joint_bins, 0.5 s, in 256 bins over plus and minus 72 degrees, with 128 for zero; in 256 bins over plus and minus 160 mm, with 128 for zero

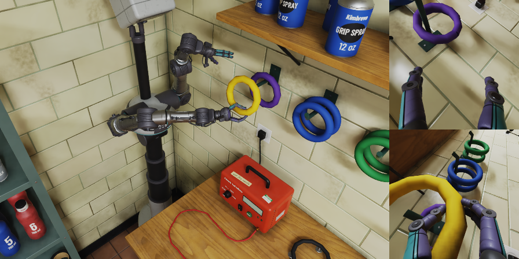R joints 128 -5 63 63 -2 25 114, 479 142 552, 75 62 24, 42 -15 -89, 20, tips 0 -16 95, 8 15 97, -8 16 97. L joints 167 -11 14 30 -56 -109 7, 287 206 685, 37 78 -50, -77 -5 -64, 83, tips 0 50 96, 8 -49 97, -8 -50 97. Torso joints 494. Camera 1077 -638 1297, -57 50 -65, 66 75 0

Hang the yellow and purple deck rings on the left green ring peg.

115 100 126 86 127 119 124 16 128 128 128 128 128 128 128 128 128 128 128 128 127 128 128 128 255 128 128 128 128 128 128 128 128 128 128
